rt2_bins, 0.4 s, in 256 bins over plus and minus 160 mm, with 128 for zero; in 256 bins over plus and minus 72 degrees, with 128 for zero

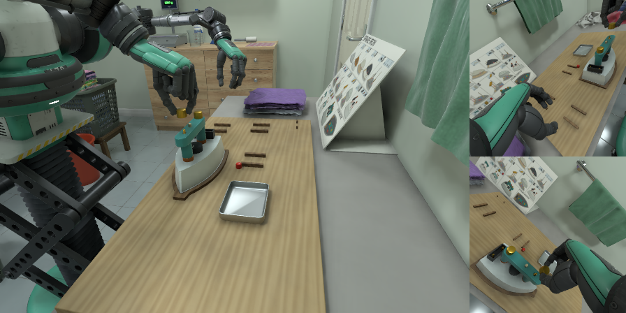R 444 -44 192, 4 0 -100, 99 17 4, 7, tips 15 31 124, 15 61 125, 7 45 62, -10 42 56, -22 41 51. L 451 312 155, -13 -23 -96, -87 49 0, 36, tips 15 -21 125, 24 -73 126, 7 -72 126, -10 -40 66, -21 -39 59. Base. Camera 669 -533 364, -21 85 -48, 98 21 -4

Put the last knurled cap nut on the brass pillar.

0 128 129 122 128 128 129 255 128 128 128 128 128 128 128 128 128 128 128 128 128 128 128 128 128 128 128 128 128 158 128 128 128 128 128 128 128 128 128 128 128 128 128 128 128 128 128 128
